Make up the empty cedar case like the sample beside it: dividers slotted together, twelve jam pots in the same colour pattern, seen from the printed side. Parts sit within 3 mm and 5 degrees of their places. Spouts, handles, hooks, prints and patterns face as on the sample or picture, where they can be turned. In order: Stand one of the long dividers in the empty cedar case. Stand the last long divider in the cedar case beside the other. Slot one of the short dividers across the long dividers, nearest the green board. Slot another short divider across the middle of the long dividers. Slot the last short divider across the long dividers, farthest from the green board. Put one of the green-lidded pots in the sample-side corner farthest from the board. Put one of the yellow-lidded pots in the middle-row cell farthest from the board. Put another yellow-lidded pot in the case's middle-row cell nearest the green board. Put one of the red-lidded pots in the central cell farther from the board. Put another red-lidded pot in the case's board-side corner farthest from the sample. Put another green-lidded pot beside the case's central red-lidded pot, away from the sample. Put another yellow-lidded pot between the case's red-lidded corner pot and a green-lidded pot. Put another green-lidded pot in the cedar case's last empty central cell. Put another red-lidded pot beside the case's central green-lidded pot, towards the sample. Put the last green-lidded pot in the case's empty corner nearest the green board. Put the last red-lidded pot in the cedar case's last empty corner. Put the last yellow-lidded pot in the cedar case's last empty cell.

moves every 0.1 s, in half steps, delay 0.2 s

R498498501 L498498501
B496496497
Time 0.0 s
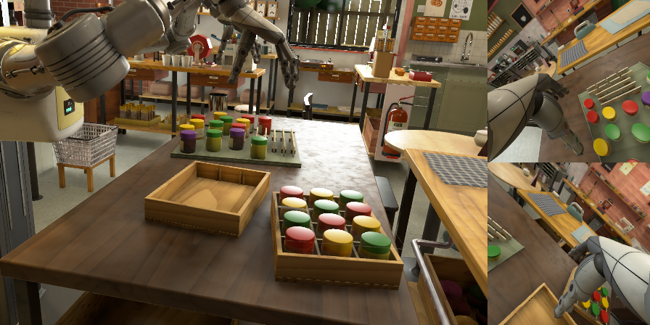C518 R512526473500600500600500506104t509490633i525612635m507613635r489613631e442514407 L497526600500600500400500493104t509510633i525388635m507387635r489387631e434516669

B487488489
B477479480
B473475477
B477478481
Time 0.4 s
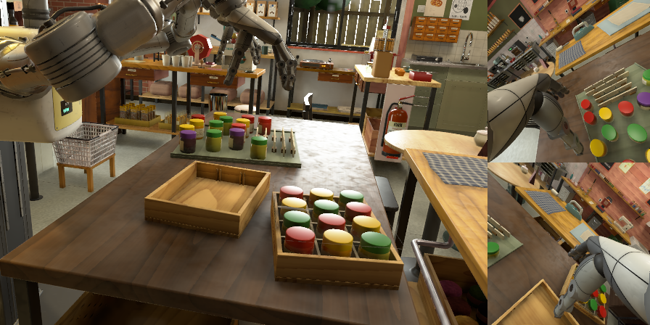C518 R508526468499600499600501504104t509490633i525612635m507613635r489613631e439514404 L496527595499600499400499496104t509510633i525388635m507387635r489387631e434516665

B488488489
B492491491
B486485486
B477477479
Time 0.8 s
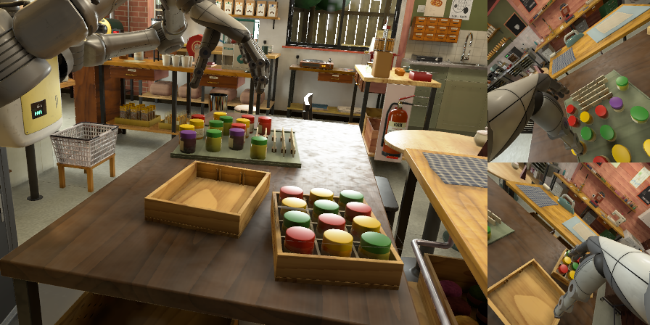C518 R495526449500600501600500499104t509490633i525612635m507613635r489613631e423514390 L489524576500600501400500501104t509510633i525388635m507387635r489387631e432516651

B475475477
B481480483
B490489491
B491489491
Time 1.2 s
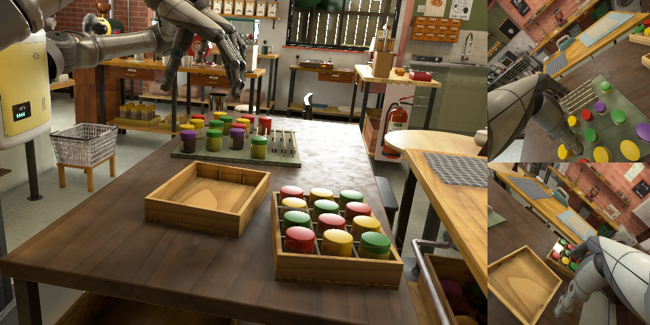C518 R481525432500600500600500493104t509490633i525612635m507613635r489613631e407513378 L483524559500600500400500506104t509510633i525388635m507387635r489387631e431516639

B485481484
B478474479
B478474479
B485482485
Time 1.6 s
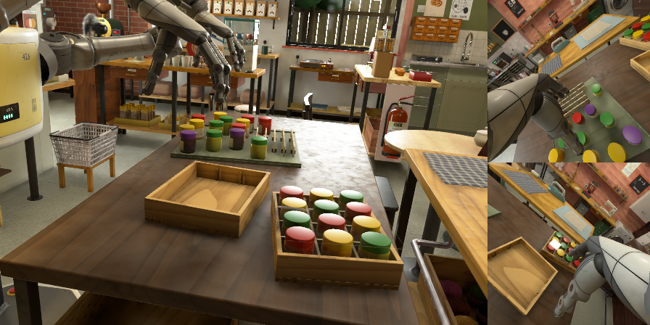C518 R476527424499600499599501490104t509490633i525612635m507613635r489613631e397514370 L482527551499600499401499510104t509510633i525388635m506387635r489387631e429516629

B492489491
B491487489
B484477482
B479471477
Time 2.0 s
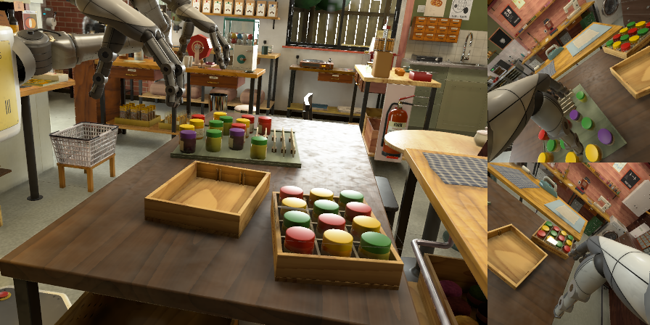C518 R463526408500600500599500486104t509490633i525612635m507613635r489613631e382514359 L475526535500600500401500514104t509510633i525388635m506387635r489387631e427516616

B482474480
B490486489
hold
hold
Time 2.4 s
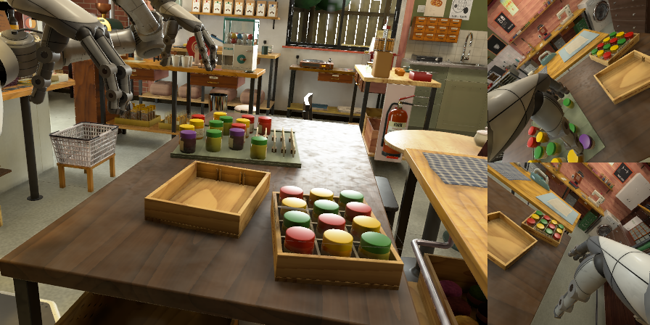C518 R446526389501600501598499480104t509490633i525612635m506613635r489613631e364514346 L465524515501600501402501520104t509510633i525388635m507387635r489387631e425515601

hold
hold
hold
hold
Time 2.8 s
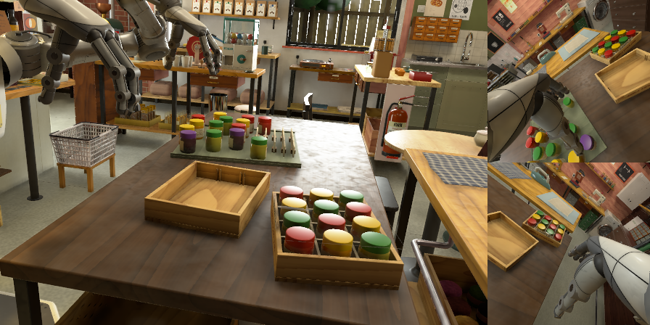C518 R449526392499600500598501480104t509490633i525612635m506613635r489613631e364514346 L468526518499600500402499520104t509510633i525388635m506387635r489387631e424516600

hold
hold
hold
hold
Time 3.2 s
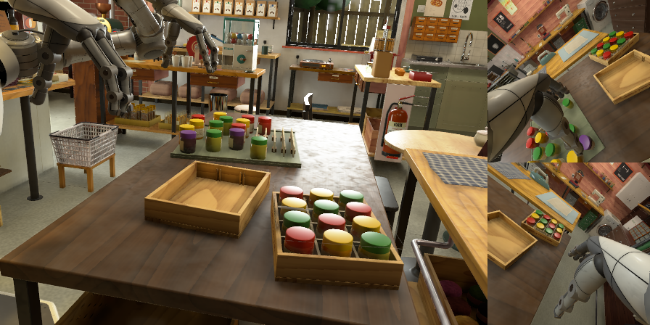C518 R448526391500600500598500480104t509490633i525612635m506613635r489613631e364514346 L467526517500600500402500520104t509510633i525388635m506387635r489387631e425516600

Lr500501500
Lr499519501
Lr499551488
Li501500500r500566456
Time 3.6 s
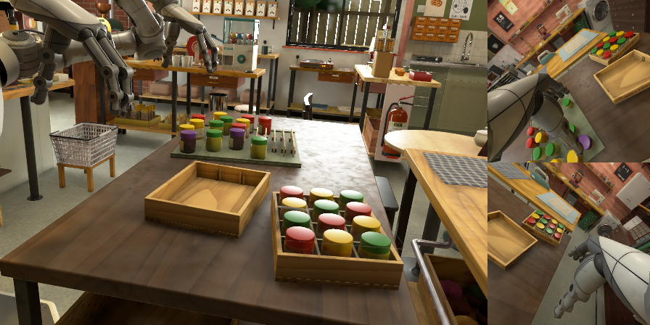C518 R448526391500600500598500480104t509490633i525612635m506613635r489613631e364514346 L467525517500600500402500520104t509510633i525388635m506387635r489388631e425516600

Lr501546447
Lr502517459
Lr501502483
Lr501501493
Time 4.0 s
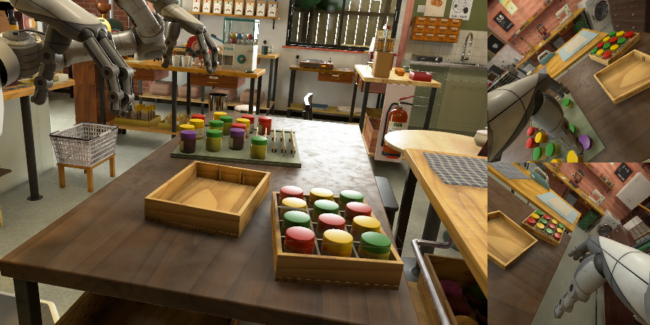C518 R448526391500600500598500480104t509490633i525612635m506613635r489613631e364514346 L467526517500600500402500520104t509510633i526388635m506387635r488457585e425516600

Lt500497501i500502501m500501500r500499495
L501500502t501493501i500505501m500505500
L506502505t501490501i500509501m500508500e494492508
L511506509t502490500i500508499m500510500e488482514
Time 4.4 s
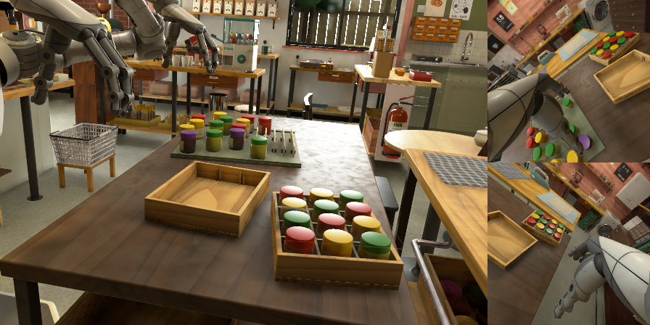C518 R448526391500600500598500480104t509490633i525612635m506613635r489613631e364514346 L467526517500600500402500520104t509509633i526389635m506388635r489457572e425516600

L517510514t501491499i500503498m500511500e489492514
L527514519499498498500t501491500m500511500
L536518523t501491500i500503499m500511500
L543524527499498498500t502490500i500507500m500511500
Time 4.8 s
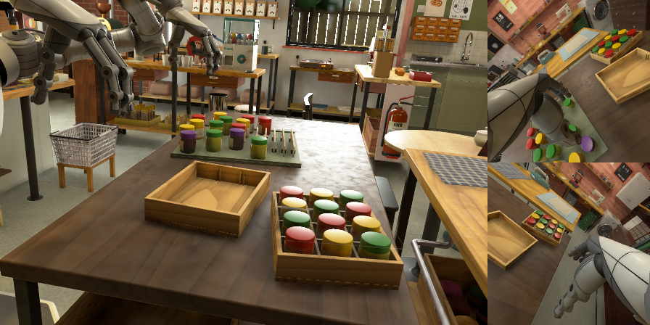C518 R448526391500600500598500480104t509490633i525612635m506613635r489613631e364514346 L471527519500600500402500520079t511495634i525400636m506401635r489456571e422513602

L549526531t502490500i500510500m500511500
L556530535499498498500t502490500i500511500m500511500
L561534538499496498500t501491500i500511500m500511500
L564536539499496498500t501491500i500511500m500511500e502536501
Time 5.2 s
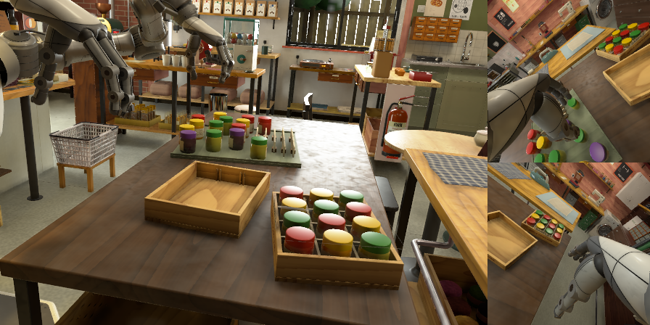C518 R448526391500600500598500480104t509490633i525612635m506613635r489613631e364514346 L481533525500600500402500519056t513484634i525408635m506415635r489456571e421517605

L566536541499496496500t501491500i500510500m500511500e504538499
L566536541499496496500t501491500i500511500m500511500
L566536539501496498500t501491500i500511500m500505500
L564536539501496498500t501491500i500511500m500505500
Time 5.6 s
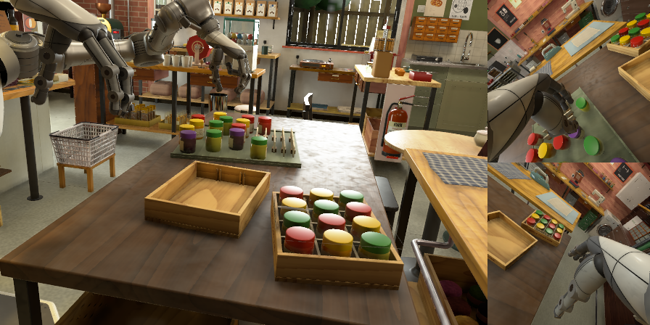C518 R448526391500600500598500480104t509490633i525612635m506613635r489613631e364514346 L495541534501600499401501516031t515473634i525422636m506429635r489456571e421524606

L566536539499496496500t500497500i500506500
L566536539499496496500t500497500i500505500
L566538539501496496500t500496499i500503499m500503499r500500499
L566536539501496496500t500500501i500502500m500501500r500501500
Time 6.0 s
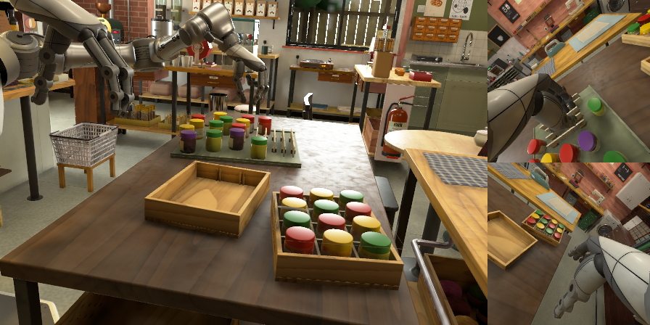C518 R448526391500600500598500480104t509490633i525612635m506613635r489613631e364513346 L510549542502600499401502513014t516464634i526434636m506435636r489456571e422528605

L565534537499496496500t500499500i500502500m500501500r500501500
L565534537499496496500i500500501m500499500r500500501
L563534537501496496500
L560532534
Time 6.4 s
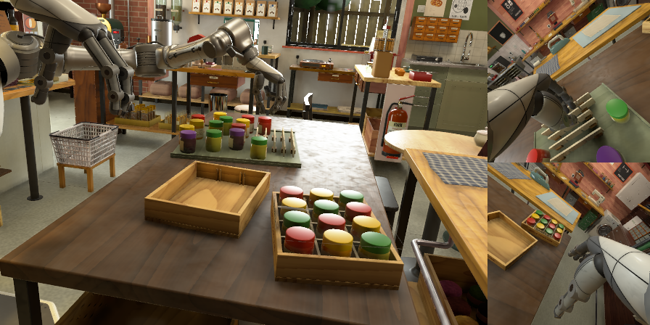C518 R448526391500600500598500480104t509490633i525612635m506613635r489613631e364513346 L524557551503600499401503511010t516463635i526437636m506437635r489457571e425532601

L555528532499498496500i500500499
L548522527
L538518522501498498500
L530514516501496498500
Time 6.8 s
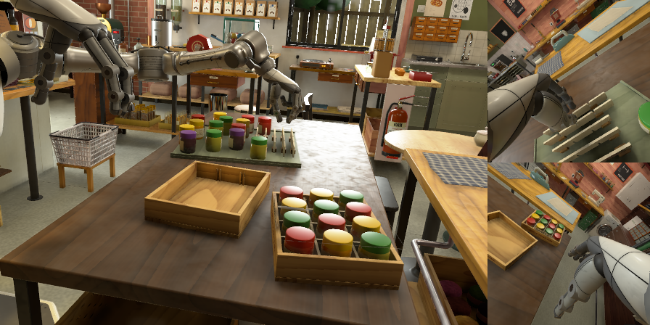C518 R448526391500600500598500480104t509490633i525612635m506613635r489613631e364513346 L537564559504600499400504509010t516462634i525436635m506436635r489457572e428535595

L525510513
L517506508
L508504506
hold
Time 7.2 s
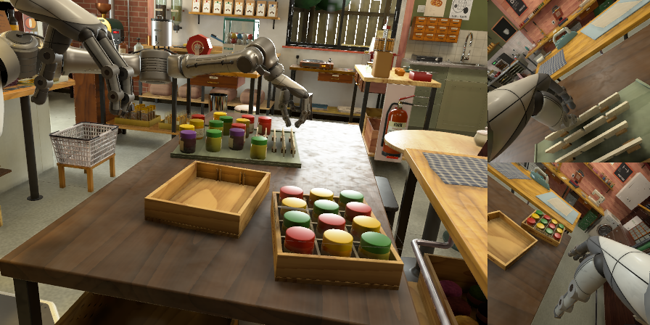C518 R448526391500600500598500480104t509490633i525612635m506613635r489613631e364513346 L544568562505600499400505507010t516462634i526436635m506436635r489457572e432535589

L498498501
hold
hold
hold
hold
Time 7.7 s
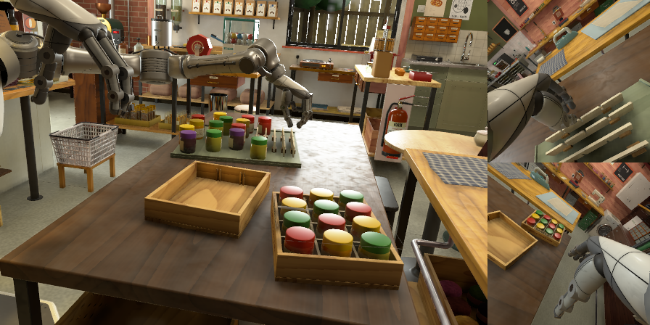C518 R448526391500600500598500480104t509490633i525612635m506613635r489613631e363513346 L545568563505600500400505507010t516462634i526436635m506436635r489457572e432535588

hold
L494496500
hold
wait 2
L500510500501500502500
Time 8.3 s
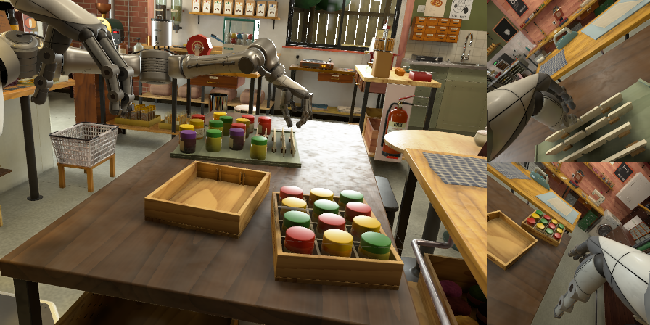C518 R448526391500600500598500480104t509490633i525612635m506613635r489613631e364513346 L544568563505600500400505507010t516462634i526436635m506436635r489457572e432536588

L500522500501500504500
L500534500500500506500
L500542500
L501538502501500502500
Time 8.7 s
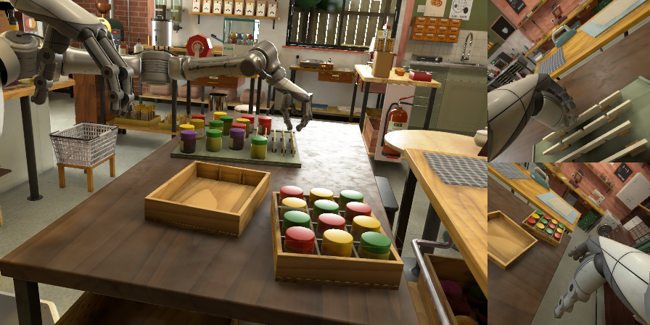C518 R448526391500600500598500480104t509490633i525612635m506613635r489613631e364513346 L545571563503600500400503507010t516462634i526436635m506436635r489457572e433536587

L498528501
hold
L496502499
hold
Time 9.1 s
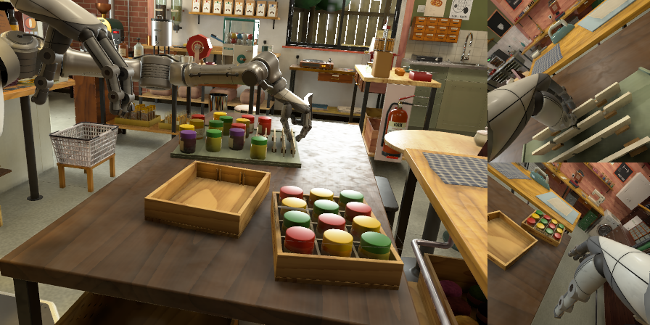C518 R448526391500600500598500480104t509490633i525612635m506613635r489613631e364513346 L545579563501600500400501507010t516462634i526436635m506436635r489457572e433540585

hold
Lt500499500i500501500m500501500
Lt501496500i500504500m500504500
hold
Lt501496500i500504500m500505500
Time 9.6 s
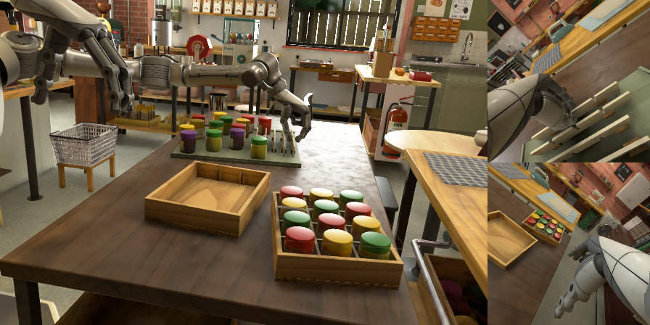C518 R448526391500600500598500480104t509490633i525612635m506613635r489613631e363513346 L545579563501600500400501507009t517462634i526437635m506437635r489457572e433540585

Lt500500501i500504500m500505500
Lt500501500i500504500m500505500
Lt500498499i500502500m500500499
Lt501490496i499501499m500502498r500500498
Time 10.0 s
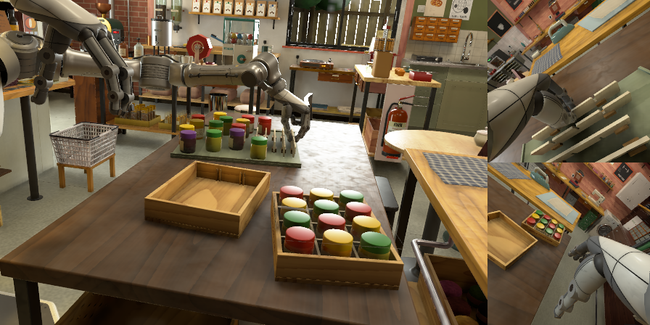C518 R448526391500600500598500480104t509490633i525612635m506613635r489613631e364513346 L545579563501600500400501507002t517460635i526442635m506442636r489457572e433540585

Lt502482494i499504498m500504497r500500497
Lt502480493i498507497m500508496r500500497
L498496501t502482494i498508497r500500497
L498486501t501483494r500500497e508486491
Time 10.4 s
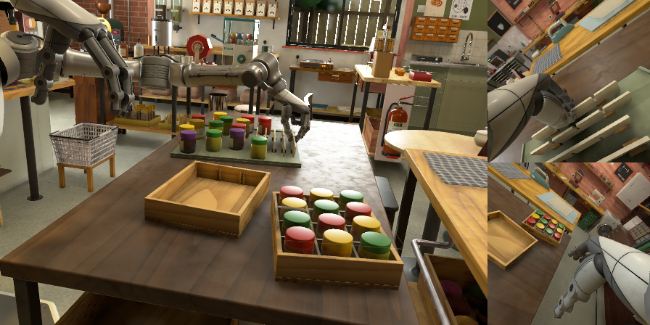C518 R448526391500600500598500480104t509490633i525612635m506613635r489613631e364513346 L545579563501600500400501507000t517457634i526442635m507442635r489457570e433540585

L498472501t501483494r500500497
L495448497t501483494r500500497
L493434490t501483494r500499497
L486432475500502500500t501483493r500499497
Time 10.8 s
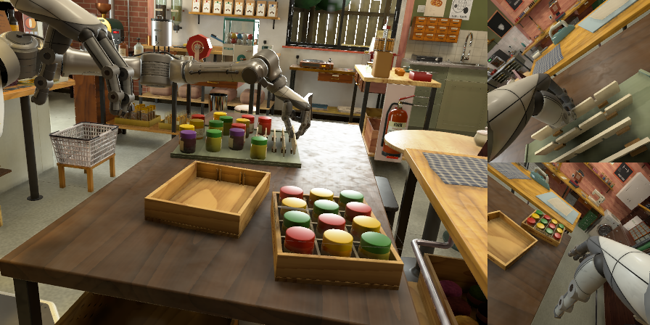C518 R448526391500600500598500480104t509490633i525612635m506613635r489613631e364514346 L545576563501600500400501507000t517457634i525442635m507442635r489457566e433538585

L479442456t501483493r500499497
L468464434500502500500t501484493
L460484416t501484494r500499498
L457496404498504501500t501484494
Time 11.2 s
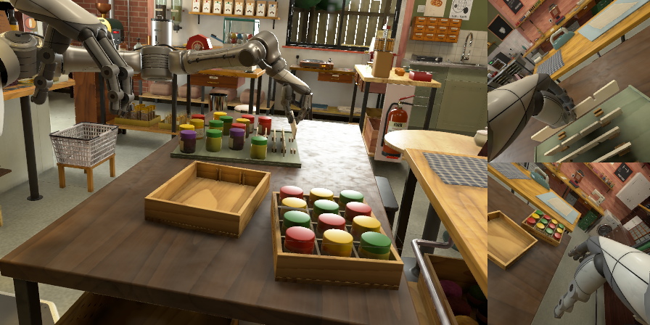C518 R448526391500600500598500480104t509490633i525612635m506613635r489613631e364514346 L542563556502600500400502508000t517456634i525441635m507442635r489455562e434532585

L455496399498506501500t501484494r500498499e506506484
L453498399498506501500t501483494
L453498399498506499500t501483494
L453498399498506499500t501484494
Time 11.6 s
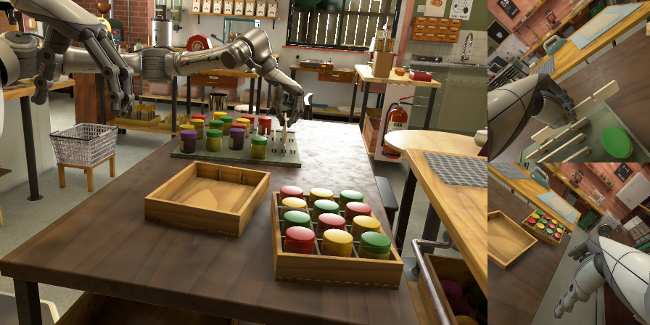C518 R448526391500600500598500480104t509490633i525612635m506613635r489613631e364514346 L534562535502600500401502511000t517457634i525442635m507442635r489454560e434534585

L453498399498508501500t501484494
L453498399498508501500t501484494
L453498399498508499500t501484494e514504456
L453498399498508499500t501484494
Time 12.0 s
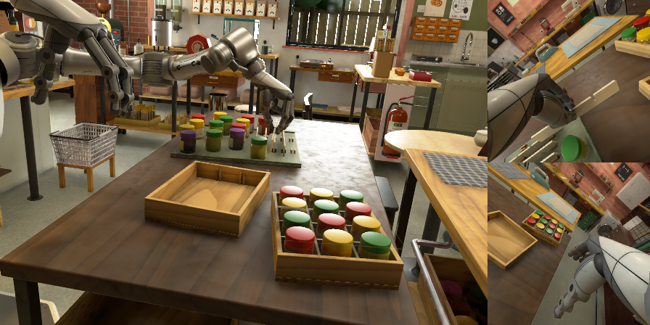C518 R448526391500600500598500480104t509490633i525612635m506613635r489613631e364514346 L524562513503600499401503516000t517457634i525442635m507442635r489453560e436536580

L453498399498508501500t501484494
L454500401498508501500t501484494
L453498399498508499500t501484494
L454498401498506499500t501484494
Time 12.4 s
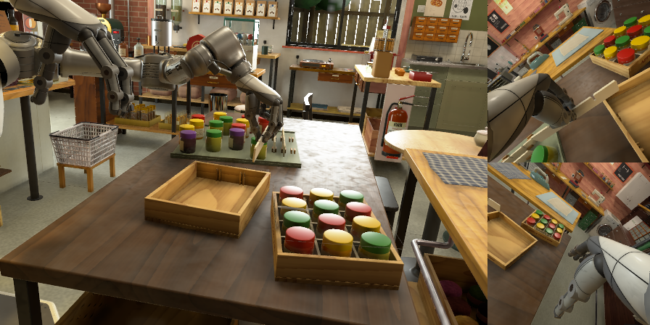C518 R448526391500600500598500480104t509490633i525612635m506613635r489613631e364514346 L515562491503600497402504521000t517457634i525442635m507442635r489453560e438538570

L454498401498506499500t501484494e509498433
L454502403t501484494
L457506404498504501500t501484494
L460516416498504501500t501484494
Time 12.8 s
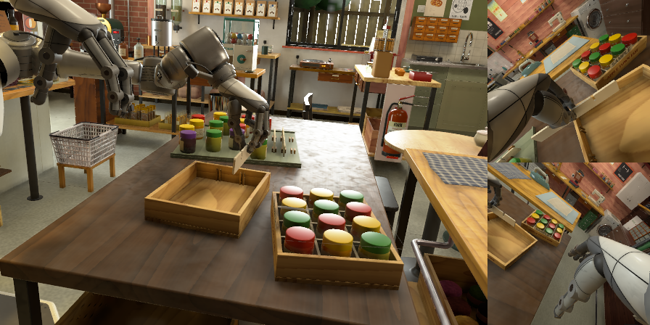C518 R448526391500600500598500480104t509490633i525612635m506613635r489613631e364514346 L506562469504600496404505526000t517457634i525442635m507442635r489453560e441538557

L467520433t501484494
L476518455499502498500t501484494
L486512473t501484494
L493504490t501484494
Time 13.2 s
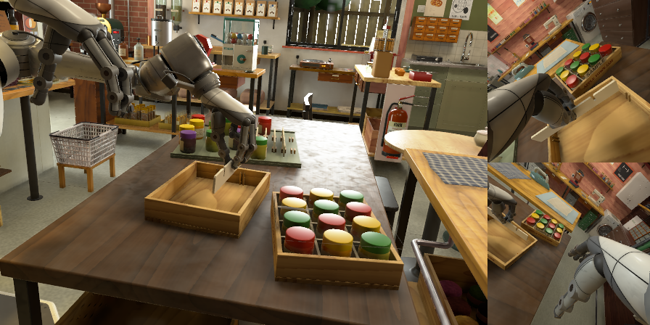C518 R448526391500600500598500480104t509490633i525612635m506613635r489613631e364514346 L499566452504600495404505528000t517457634i525442635m507442635r489453560e441540543

Lt501484494
Lt501484494
Lt501484494
Lt501484494
Lt501484494
L499498504t501484494
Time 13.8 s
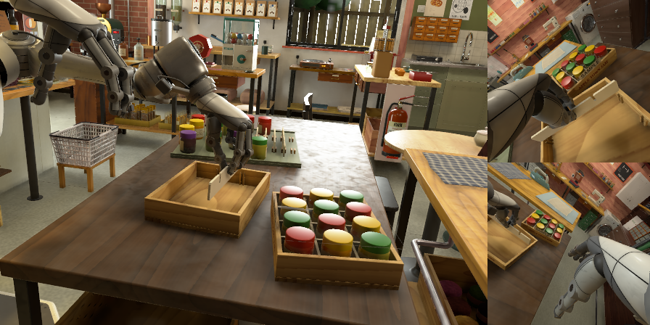C518 R448526391500600500598500480104t509490633i525612635m506613635r489613631e364514346 L498567449504600495404506528000t517457634i525442635m507442635r489453560e441541540

Lt501484494
L499498504t501484494
Lt501484494
Lt501484494
Lt501484494
L499498502499502498500t501484494
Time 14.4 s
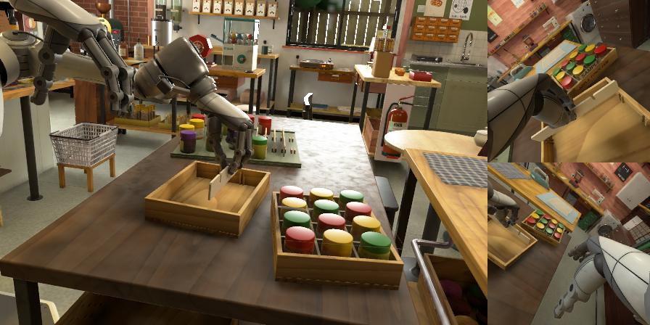C518 R448526391500600500598500480104t509490633i525612635m506613635r489613631e364514346 L498567449504600495404506528000t517457634i525442635m507442635r489453560e441541541

L496500501496504495500t501484494
L496504501496504493500t501484494
L497506503t501484494
L497506503t501484494
L499508502498500499500t501484494
